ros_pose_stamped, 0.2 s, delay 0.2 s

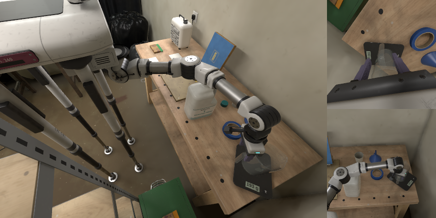R 618 -574 1054, 13 -16 -98, 48 87 -8, 60. Camera 222 -635 1624, 23 55 -80, 92 -38 0
pose: {position: {x: 0.6179, y: -0.5741, z: 1.0540}, orientation: {x: 0.242, y: 0.965, z: -0.062, w: 0.083}}
gripper: {position: 0.0599}

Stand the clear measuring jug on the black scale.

pose: {position: {x: 0.6028, y: -0.5534, z: 1.0778}, orientation: {x: 0.244, y: 0.942, z: -0.152, w: 0.172}}
